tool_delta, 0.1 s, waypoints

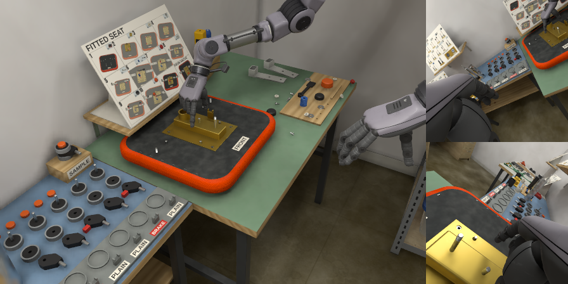R -77 777 1141, 2 100 -2, -49 0 -87, 67, tips 15 -9 124, 26 102 125, 5 44 74, -11 40 66, -27 37 60. L 292 493 572, -2 100 -8, 97 0 -25, 96, tips 15 12 123, 26 -105 124, 5 -106 125, -16 -106 122, -40 -102 103. Base. Camera 893, -2 62 79, 100 3 0

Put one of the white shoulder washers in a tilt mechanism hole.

R525427500499500483472t500520491i498481492m500500501r500500500l500500500 L500500500500501500500t500500500i500500500m500500500l500500500 B500500500
